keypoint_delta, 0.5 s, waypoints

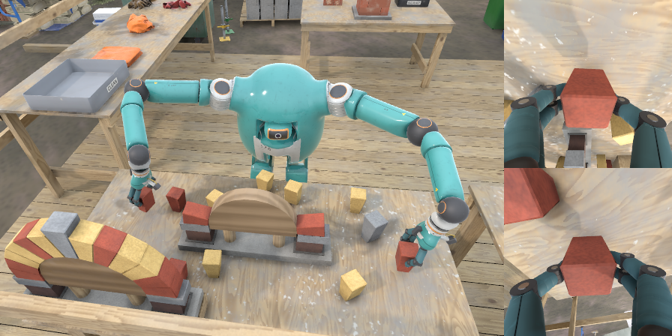R -459 927 864, -22 97 10, -44 0 -90, 51, tips 0 -33 145, 12 34 146, -12 34 146. L 462 929 582, -23 97 5, -21 0 -98, 51, tips 0 34 145, 12 -34 146, -12 -34 146. Base. Camera 1795, -3 68 74, 100 4 0

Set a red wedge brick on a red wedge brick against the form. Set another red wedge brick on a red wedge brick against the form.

R518391462601492471638503490t500531489i500475494m500474494 L452420545399441528390443500t500468489i500525494m500525494 B500500500
